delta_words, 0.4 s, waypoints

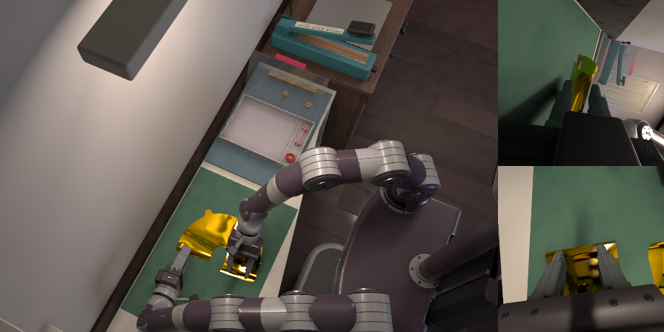R -36 1400 292, -20 80 -57, -94 0 33, 45. L -193 1386 336, 33 28 90, 9 -96 27, 27. Base. Camera 1419, 0 91 41, 100 0 0

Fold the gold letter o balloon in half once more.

R down 1 tipaway 0 L right 0 tipnear 1 close 23 B500500500
